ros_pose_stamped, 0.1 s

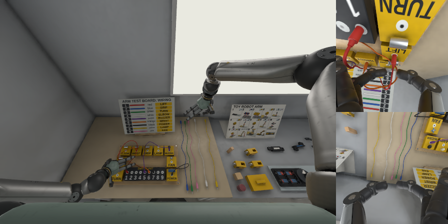R 596 -213 287, 0 0 -100, -25 97 0, 16, tips 0 -18 129, 23 103 129, 0 16 130, -23 103 129. L 376 323 76, 64 -2 -77, -3 100 -6, 19, tips 0 18 129, 23 -103 129, 0 -18 130, -23 -103 129. Base. Head 0 49. Camera 133 1 843, 66 0 -75, 0 -100 0
right_pose: {position: {x: 0.5957, y: -0.2129, z: 0.2874}, orientation: {x: -0.127, y: 0.992, z: 0.000, w: 0.000}}
right_gripper: {position: 0.0163}
right_thumb: {thumb_x: 0.0000, thumb_y: -0.0181, thumb_z: 0.1291}
right_index: {index_x: 0.0230, index_y: 0.1031, index_z: 0.1288}
right_middle: {middle_x: 0.0000, middle_y: 0.0160, middle_z: 0.1302}
right_ring: {ring_x: -0.0230, ring_y: 0.1031, ring_z: 0.1288}
left_pose: {position: {x: 0.3756, y: 0.3234, z: 0.0759}, orientation: {x: -0.025, y: 0.940, z: -0.021, w: 0.341}}
left_gripper: {position: 0.0187}
left_thumb: {thumb_x: 0.0000, thumb_y: 0.0184, thumb_z: 0.1285}
left_index: {index_x: 0.0230, index_y: -0.1028, index_z: 0.1290}
left_middle: {middle_x: 0.0000, middle_y: -0.0180, middle_z: 0.1303}
left_ring: {ring_x: -0.0230, ring_y: -0.1029, ring_z: 0.1290}
base: {forward: 0.0000, left: 0.0000, turn_left: 0.000}
head: {pan: 0.001, tilt: 0.851}

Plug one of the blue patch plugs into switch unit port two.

right_pose: {position: {x: 0.5959, y: -0.2128, z: 0.2871}, orientation: {x: -0.127, y: 0.992, z: 0.000, w: 0.000}}
right_gripper: {position: 0.0165}
right_thumb: {thumb_x: 0.0000, thumb_y: -0.0178, thumb_z: 0.1289}
right_index: {index_x: 0.0230, index_y: 0.1032, index_z: 0.1290}
right_middle: {middle_x: 0.0000, middle_y: 0.0161, middle_z: 0.1302}
right_ring: {ring_x: -0.0230, ring_y: 0.1032, ring_z: 0.1290}
left_pose: {position: {x: 0.3621, y: 0.3385, z: 0.0951}, orientation: {x: -0.025, y: 0.962, z: -0.015, w: 0.272}}
left_gripper: {position: 0.0170}
left_thumb: {thumb_x: 0.0000, thumb_y: 0.0184, thumb_z: 0.1287}
left_index: {index_x: 0.0230, index_y: -0.1026, index_z: 0.1293}
left_middle: {middle_x: 0.0000, middle_y: -0.0173, middle_z: 0.1303}
left_ring: {ring_x: -0.0230, ring_y: -0.1028, ring_z: 0.1291}
head: {pan: 0.004, tilt: 0.851}
